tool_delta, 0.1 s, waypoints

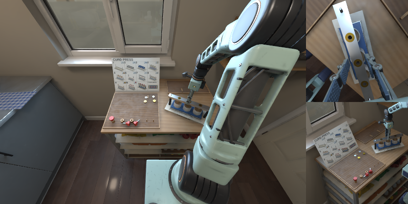R 255 533 486, -1 100 -1, 47 1 88, 46. Base. Camera 1561, 0 76 65, 100 0 0

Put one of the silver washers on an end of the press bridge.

R538500478500499510500 B501500500
